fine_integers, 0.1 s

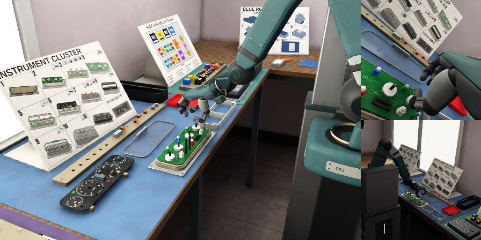R 8 -462 63, -3 -20 -98, -14 -97 21, 10, tips 18 29 106, 18 65 107, 6 44 74. Base. Camera 882 -98 514, -82 -38 -43, -41 91 -1
814,-46214,6313,29267,-2158,-181,1000,1799,2934,10606,1794,6510,10736,617,4359,7396,0,0,0

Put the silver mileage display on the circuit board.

2017,-49049,7617,29474,-1723,-54,1039,1798,2884,10603,1792,6548,10733,616,4363,7410,-5,0,-3
